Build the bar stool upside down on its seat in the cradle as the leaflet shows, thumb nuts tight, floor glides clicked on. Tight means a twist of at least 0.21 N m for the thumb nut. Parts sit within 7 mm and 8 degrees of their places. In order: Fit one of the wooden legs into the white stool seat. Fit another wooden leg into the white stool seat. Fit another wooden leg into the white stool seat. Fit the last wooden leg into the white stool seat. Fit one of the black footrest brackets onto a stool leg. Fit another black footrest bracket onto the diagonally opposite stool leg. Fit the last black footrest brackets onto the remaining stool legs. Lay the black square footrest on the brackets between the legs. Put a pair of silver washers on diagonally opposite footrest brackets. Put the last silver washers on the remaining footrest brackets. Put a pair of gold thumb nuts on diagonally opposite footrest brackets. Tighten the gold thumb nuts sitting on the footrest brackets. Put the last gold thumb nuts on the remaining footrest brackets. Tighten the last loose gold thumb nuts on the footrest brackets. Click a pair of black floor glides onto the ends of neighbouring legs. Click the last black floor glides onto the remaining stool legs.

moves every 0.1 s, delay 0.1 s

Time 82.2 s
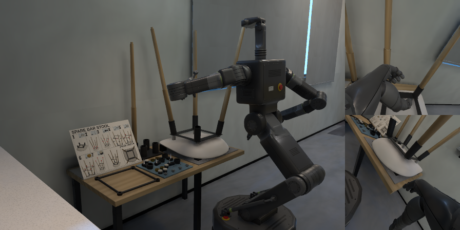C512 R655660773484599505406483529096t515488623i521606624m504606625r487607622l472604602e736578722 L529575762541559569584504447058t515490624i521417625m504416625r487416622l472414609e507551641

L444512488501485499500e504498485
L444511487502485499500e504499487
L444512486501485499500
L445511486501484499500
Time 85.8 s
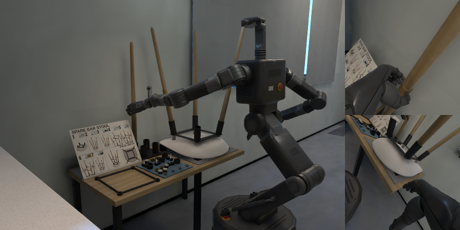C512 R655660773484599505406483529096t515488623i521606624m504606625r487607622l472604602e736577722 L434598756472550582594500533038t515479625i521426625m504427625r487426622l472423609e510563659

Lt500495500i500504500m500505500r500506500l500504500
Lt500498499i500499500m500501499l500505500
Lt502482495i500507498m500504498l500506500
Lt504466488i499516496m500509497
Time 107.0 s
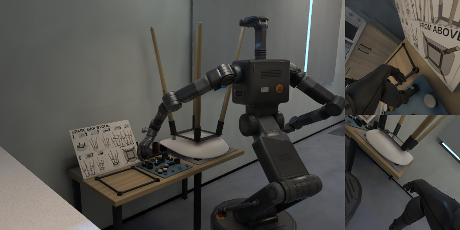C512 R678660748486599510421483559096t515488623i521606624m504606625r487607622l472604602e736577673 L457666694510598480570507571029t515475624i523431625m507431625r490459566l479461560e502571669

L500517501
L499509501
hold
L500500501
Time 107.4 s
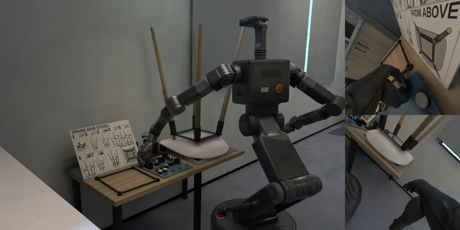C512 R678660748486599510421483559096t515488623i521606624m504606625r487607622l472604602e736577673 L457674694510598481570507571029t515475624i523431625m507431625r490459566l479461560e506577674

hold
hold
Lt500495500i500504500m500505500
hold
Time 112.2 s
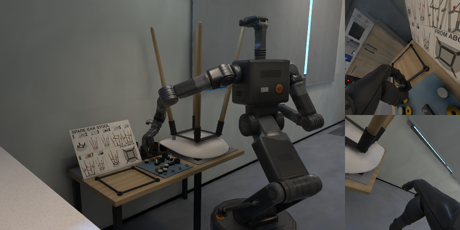C512 R662635768497598518460482590096t515489623i524605625m506605626r490539571l479537567e702600666 L465650692509598480569509572017t515468624i523437625m507437625r490457556l478458551e496560658

Rr500500498
Rr500500498l500500498 B499501504
Rl500500498 B498504512
Rr500501499 B497506522
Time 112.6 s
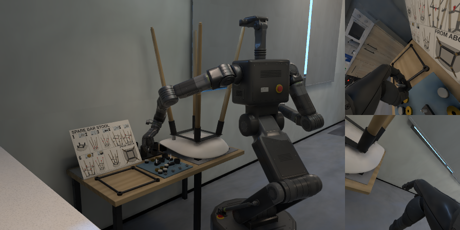C512 R662635768497598518459482590096t515488623i524604625m506606626r490539567l479538562e702600666 L465650692509598480568509572017t515468624i523437625m507437625r490457556l478458551e496560658

R500499500 B496509531
Rl500501499 B495511540
B493513547
B492515555
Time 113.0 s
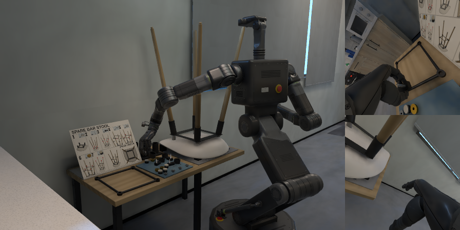C512 R651635768496598518452482586096t515488623i524604625m506606626r490540566l479539560e700600670 L461650675510598481562509578017t515468624i523437625m507437625r490457556l478458551e495560644

B491518561
B490519568
B489520573
B489521577
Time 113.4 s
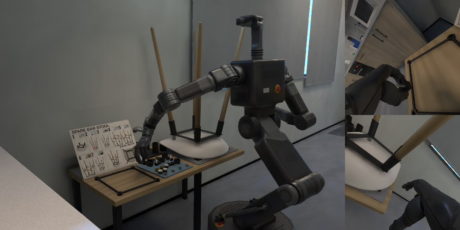C512 R630635764493598517437482576096t515488623i524604625m506606626r490540566l479539560e695600677 L459650639514598483547509588017t515468624i523437625m507437625r490457556l478458551e498560614

B488523580
B487523583
B487523583
B487523584
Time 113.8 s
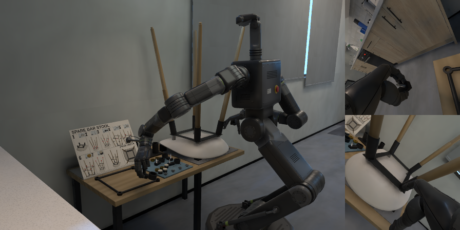C512 R602635754489598514421483559096t515488623i524604625m506606626r490540566l479539560e686600684 L465650592517598487525509596017t515468624i523437625m507437625r490457556l478458551e509560577

B488523583
B488523581
B488522579
B489521575
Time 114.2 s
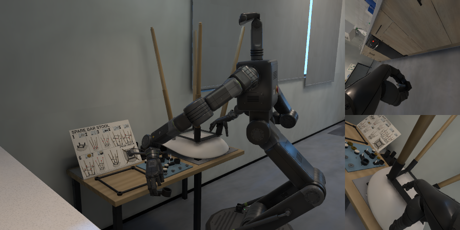C512 R577635736486598511409482538096t515488623i524604625m506606626r490540566l479539560e676600689 L484650546520598491501509600017t515468624i523437625m507437625r490457556l478458551e530560542

B490519568
B491518563
Lt501478492i499510497m499513494 B492516557
B493514550
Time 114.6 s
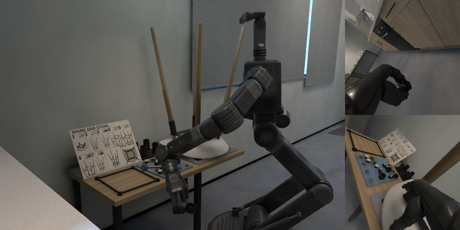C512 R560635717484598508403482518096t515488623i524604625m506606626r490540566l479539560e666600691 L509650511521598496480509598016t515468624i523437625m507437625r490457556l478458551e554560517

B494512542
B495509534
B496507525
B498505516
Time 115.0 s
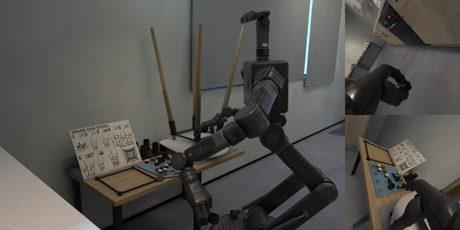C512 R551635703483598506402482506096t515488623i524604625m506606626r490540566l479539560e660600692 L527650492521598499468509594016t515468624i523437625m506437625r490457556l478458551e572560505

hold
hold
R499500501500500500500
hold
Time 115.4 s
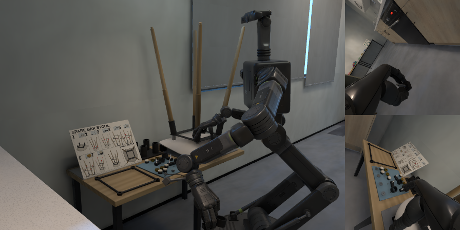C512 R550635700483598505402482503096t515488623i524604625m506606626r490540566l479539560e658600691 L532650489522598499465509593016t515468624i523437625m506437625r490457556l478458551e576560502

hold
hold
hold
hold
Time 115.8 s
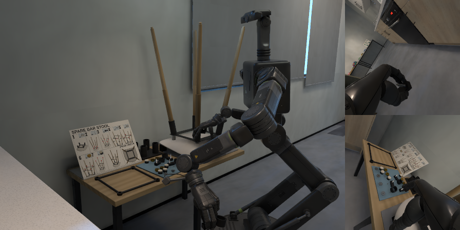C512 R550635700482598506402482503096t515488623i524604625m506606626r490540566l479539560e659600691 L532650489522598499465509593016t515468624i523437625m506437625r490457556l478458551e576560502

hold
hold
hold
hold
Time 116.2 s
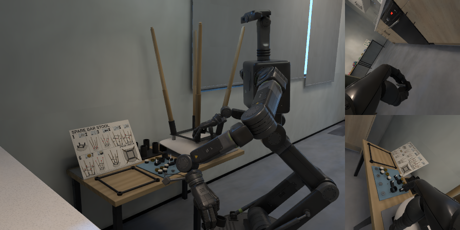C512 R550635700482598506402482503096t515488623i524604625m506606626r490540566l479539560e659600691 L532650489522598499465509593016t515468624i523437625m506437625r490457556l478458551e576560502

hold
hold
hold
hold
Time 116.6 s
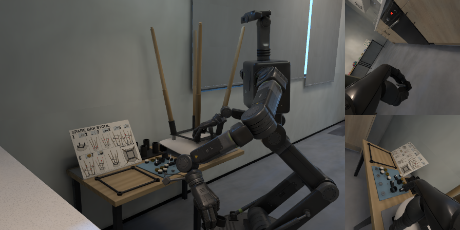C512 R550635700482598506402482503096t515488623i524604625m506606626r490540566l479539560e659600691 L532650489522598499465509593016t515468624i523437625m506437625r490457556l478458551e576560502

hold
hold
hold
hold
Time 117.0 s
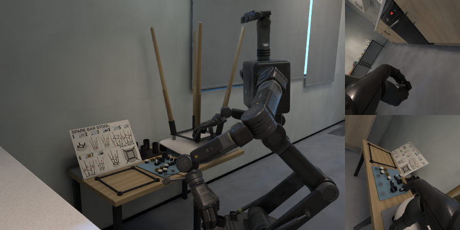C512 R550635700482598506402482503096t515488623i524604625m506606626r490540566l479539560e659600691 L532650489522598499465509593016t515468624i523437625m506437625r490457556l478458551e576560502

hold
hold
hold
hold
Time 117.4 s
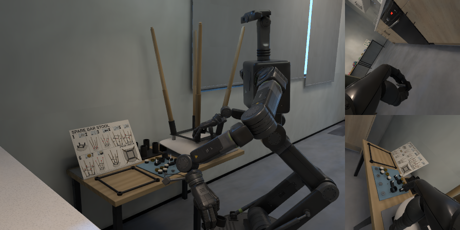C512 R550635700482598506402482503096t515488623i524604625m506606626r490540566l479539560e659600691 L532650489522598499465509593016t515468624i523437625m506437625r490457556l478458551e576560502

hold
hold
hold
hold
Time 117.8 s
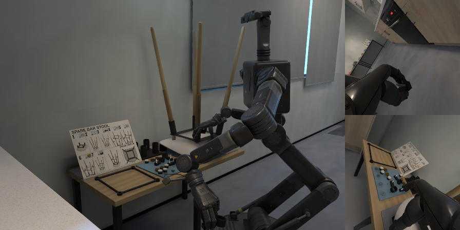C512 R550635700482598506402482503096t515488623i524604625m506606626r490540566l479539560e659600691 L532650489522598499465509593016t515468624i523437625m506437625r490457556l478458551e576560502

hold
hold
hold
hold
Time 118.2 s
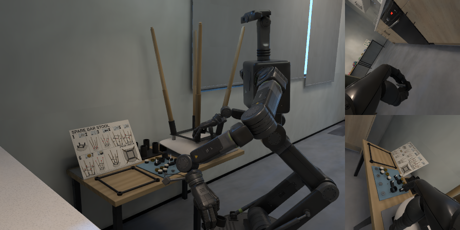C512 R550635700482598506402482503096t515488623i524604625m506606626r490540566l479539560e659600691 L532650489522598499465509593016t515468624i523437625m506437625r490457556l478458551e576560502

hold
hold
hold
R486503502500502499500t500510502i500495501m500495500e486508508
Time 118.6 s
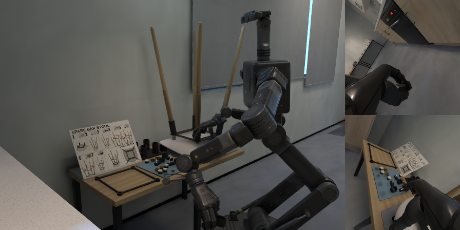C512 R550635700482598506402482503096t515488623i524604625m506606626r490540566l479539560e659600691 L532650489522598499465509593016t515468624i523437625m506437625r490457556l478458551e576560502

R472507503501504498500t500515502i500489501m500490500e471515516
R458510504501507498500t500515501i500490500m500489500e456519522
R451512505502508498500t500510500i500494499m500489500e448518524
R448513504502509497500t500509500i500493499m500488500e443518515
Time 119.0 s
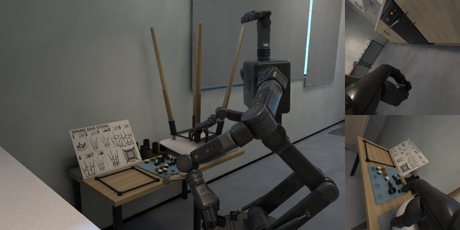C512 R540638701485599507402484508078t515502625i523593626m506597626r490540566l479539560e648605697 L532650489522598499465509593016t515468624i523437625m506437625r490457556l478458551e576560502

R448513503502509497500t500512500i500490500m500488500e441516506
R448512501502510497500t500511500i500490500m500488500e441512498
R448512501503510497500t500509500i500489500m500488500e441507498
R447512499503511498500t500509500i500489500m500488500e440503498
